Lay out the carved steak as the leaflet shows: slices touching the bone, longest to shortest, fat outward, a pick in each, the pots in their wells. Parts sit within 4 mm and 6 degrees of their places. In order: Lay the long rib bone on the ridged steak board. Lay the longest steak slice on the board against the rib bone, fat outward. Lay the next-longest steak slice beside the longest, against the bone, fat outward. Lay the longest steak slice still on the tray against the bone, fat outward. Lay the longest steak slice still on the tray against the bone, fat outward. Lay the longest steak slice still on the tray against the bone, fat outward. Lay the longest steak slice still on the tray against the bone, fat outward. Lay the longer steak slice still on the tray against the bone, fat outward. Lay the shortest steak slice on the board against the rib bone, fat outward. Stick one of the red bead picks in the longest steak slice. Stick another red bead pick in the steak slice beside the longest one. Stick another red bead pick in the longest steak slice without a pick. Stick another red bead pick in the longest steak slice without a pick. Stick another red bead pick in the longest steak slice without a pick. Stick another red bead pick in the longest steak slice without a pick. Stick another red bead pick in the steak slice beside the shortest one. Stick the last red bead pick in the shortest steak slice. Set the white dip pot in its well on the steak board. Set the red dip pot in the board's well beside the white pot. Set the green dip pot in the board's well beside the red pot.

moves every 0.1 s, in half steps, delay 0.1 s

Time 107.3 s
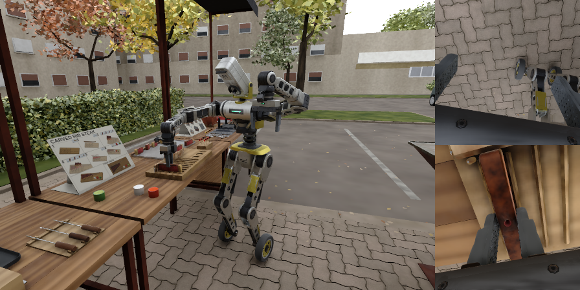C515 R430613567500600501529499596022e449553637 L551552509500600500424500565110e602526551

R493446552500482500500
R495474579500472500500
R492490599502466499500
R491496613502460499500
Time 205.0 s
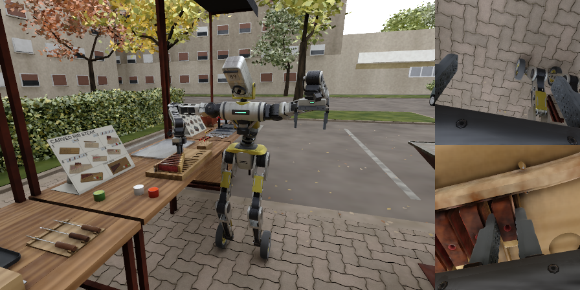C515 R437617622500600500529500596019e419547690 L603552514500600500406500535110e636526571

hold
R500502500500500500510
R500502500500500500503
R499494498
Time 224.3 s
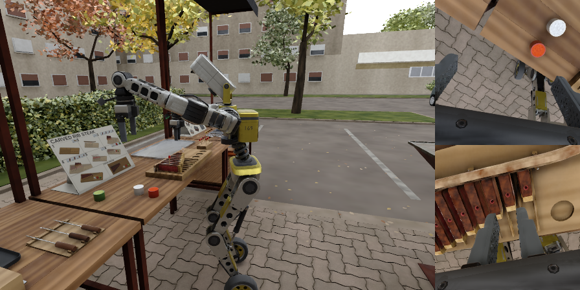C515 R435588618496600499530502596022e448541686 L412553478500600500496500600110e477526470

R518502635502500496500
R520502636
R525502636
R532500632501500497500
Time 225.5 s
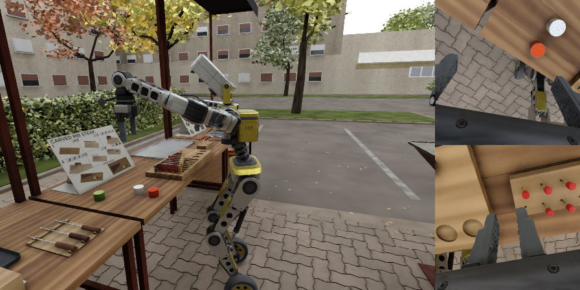C515 R461592698499600499530501596022e528550714 L412552478500600500496500600110e477526470

R513552523e523502492
R504534507e505504497
R500514500
hold
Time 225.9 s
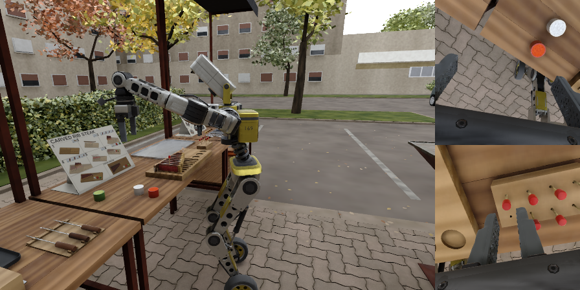C515 R463601703500600500529500596022e535550712 L412553478500600500496500600110e477526470

hold
hold
R497514499
R496530500
R497540502
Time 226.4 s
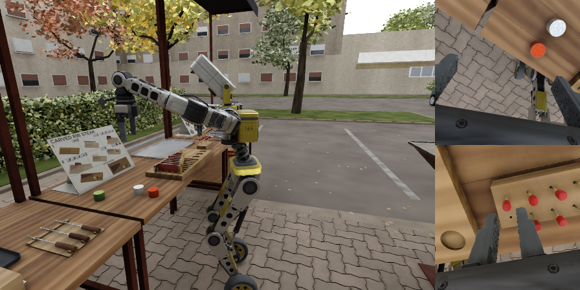C515 R463602703500600500529500596022e535550712 L412552478500600500496500600110e477526470

R498542501
R500536500
R500526500500500500500
hold
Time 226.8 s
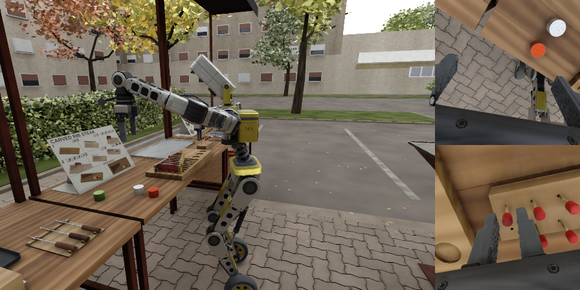C515 R463611703500600500529500596022e534549713 L412552478500600500496500600110e477526470

R500504500
R500500500
hold
R500500500500500500494
hold
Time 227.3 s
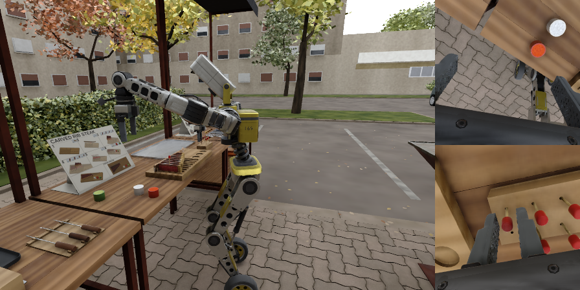C515 R463613703500600500529500596022e534549713 L412552478500600500496500600110e477526470

R500500500500500500494
hold
R500500500500500500497
hold
R500496500500500500497
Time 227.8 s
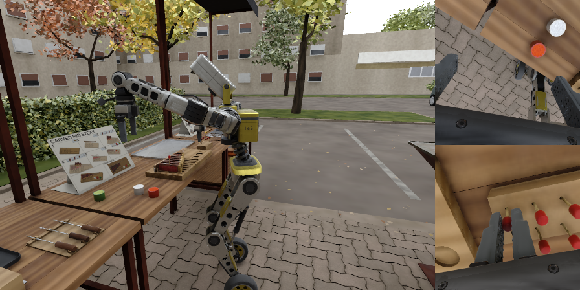C515 R463613703500600500529500596011e534549713 L412553478500600500496500600110e477526470

R500480500500500500497e503508498
R500460500500500500497
R500434500500500500497
R499414498500500500497
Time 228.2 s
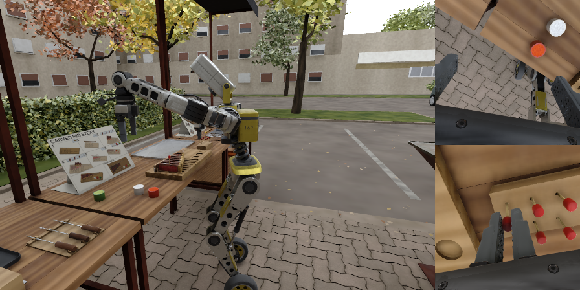C515 R463606703500600500529500596011e534550712 L412552478500600500496500600110e478526470

R495404491500500500497e485504506
R489408476499500498497e466494513
R470438436499500498497e438484520
R451472399499500498497
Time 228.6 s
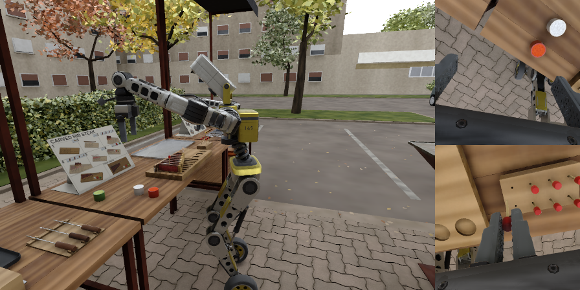C515 R461587699500600500530501595011e531549714 L412552478500600500496500600110e478526470

R444492378500500500497
R443498373500500500497
R449500370500500500497
R455502369500500500497
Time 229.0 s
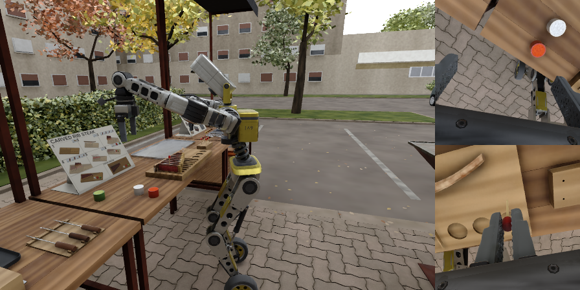C515 R449585673500600500530500596011e508547717 L412552478500600500496500600110e478526470

R463502367498500501497e356490463 Le500502500
R466500365497500499497e358486445
R471498365498500501497e361486427
R474500363498500501497e372484414
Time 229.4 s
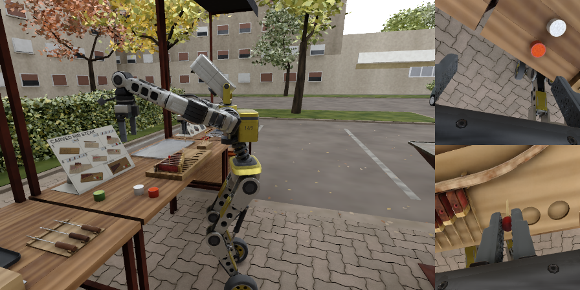C515 R441585644500600500529500596011e476545710 L412552478500600500496500600110e477526470

R477502363498500501497
R480500364500500500497
R480500364500500500497
R481500363498500501497
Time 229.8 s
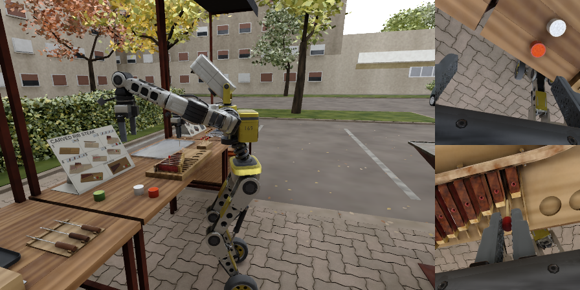C515 R436585615500600501529499596011e450542688 L412552478500600500496500600110e477527470

R481500363498500501497
R481502366498500501497
R482516381498500501497
R485530405498500501497
